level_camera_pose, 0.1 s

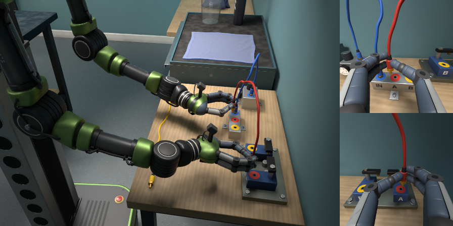R 213 575 561, 98 6 -16, -16 -12 -98, 4, tips 0 6 138, 12 26 147, -12 27 147. L 208 590 810, 100 5 -7, -8 11 -99, 4, tips 0 -4 138, 12 -25 147, -12 -26 147. Base. Camera 688, -1 61 80, 100 1 0
R553644390598506484484488402004t500500500i500500500m500500500 L552647453600505493492511401004t500500500i500500500m500500500 B500500500

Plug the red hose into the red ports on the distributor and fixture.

R557646390598508484485489402000t500522483i500466484m500465484 L555650450599508492491511401000t500479484i500532485m500535484
